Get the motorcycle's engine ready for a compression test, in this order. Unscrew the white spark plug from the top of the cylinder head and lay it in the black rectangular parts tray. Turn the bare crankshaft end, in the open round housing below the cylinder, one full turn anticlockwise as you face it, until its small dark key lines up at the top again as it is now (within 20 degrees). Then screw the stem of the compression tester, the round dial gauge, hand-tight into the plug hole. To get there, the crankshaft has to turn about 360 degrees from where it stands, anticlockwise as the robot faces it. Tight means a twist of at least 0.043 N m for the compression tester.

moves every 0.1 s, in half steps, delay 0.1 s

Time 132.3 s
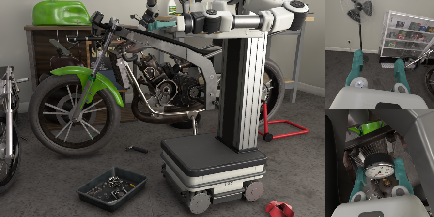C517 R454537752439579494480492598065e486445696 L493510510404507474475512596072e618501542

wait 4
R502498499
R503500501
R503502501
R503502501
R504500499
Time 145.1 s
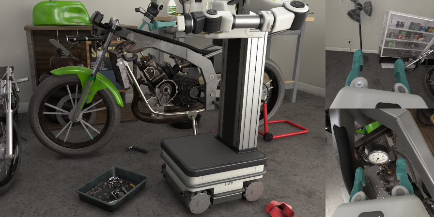C517 R463526755442581487492511599072e490440697 L493510510404507474475512596072e618501542

R506496506456566484500
R506496506456566484479
R504498507456566484500
R503498505457566482495
R503498505456566481500
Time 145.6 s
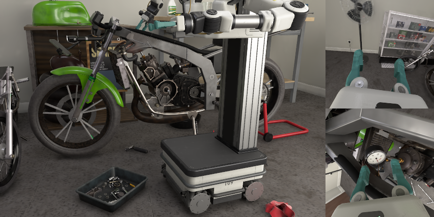C517 R464526757447583487546542578045e489441696 L493510510404507474475512596072e618501542

R506496506456568481495
R509502506456568484500
R508510505457566485497
R510520505456568488500
R512528504456568488500
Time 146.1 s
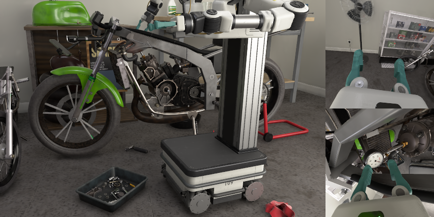C517 R465527758450585484583552522036e487444697 L493510510404507474475512596072e618501542

R514536503456568488500
R514536503457566490495
R514536503457568490500
R515536505457568490497
R515538505456568488500
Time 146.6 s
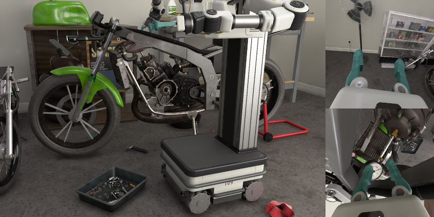C517 R469536759448584482580540456028e487450702 L493510510404507474475512596072e618501542

R515538505456568488500
R511538502462562489500
R504542499466556491500
R497546495472540494500
R487552492481528496497
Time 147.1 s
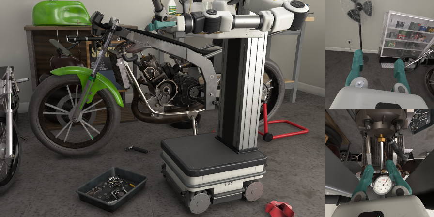C517 R471546759445582482547512412028e488456706 L493510510404507474475512596072e618501542

R483554489487516499497
R480554487490512499497
R481548489491510501500
R483540489494508502500
R491522494
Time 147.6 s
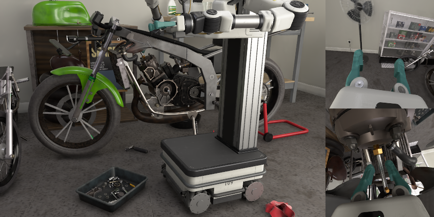C517 R466559757443580480535501406025e487465709 L493510510404507474475512596072e618501542

R498508497
hold
hold
R497496517506508501500
R493494529508516502500
R488498525
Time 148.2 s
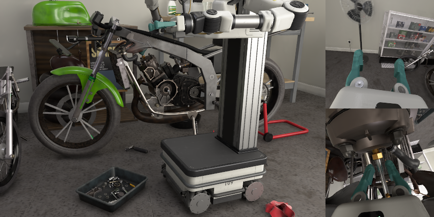C517 R465561757443580482533502406025e487467709 L493510510404507474475512596072e618501542

R482504512
R477510508503502501500
R474512505 L499498503
R476510504
R479508501
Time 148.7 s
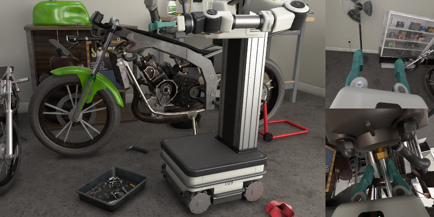C517 R462562759441580487527504404027e486468709 L493510510404507474475512596072e619501542

R495502489497492499500
R513496472492484498500 L498498501
R524492460488478496500
R524494456488480496500
R520492472492486495500 L502500499
